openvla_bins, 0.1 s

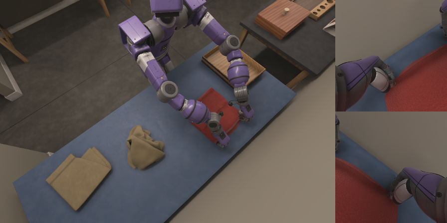R 333 183 1043, 3 38 92, 68 67 -30, 0, tips 14 43 122, 19 59 124, 3 55 124, -13 54 122. L 490 43 1097, 3 38 92, -68 -67 30, 0, tips 19 -43 122, 23 -58 125, 4 -57 124, -12 -54 121. Base. Camera 1059, -3 -38 -92

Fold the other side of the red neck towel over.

128 128 128 128 128 128 0 128 128 128 128 128 128 128 128 128 128 128 128 128 128 128 128 128 128 0 128 127 127 128 128 128 128 128 128 128 129 128 128 128 128
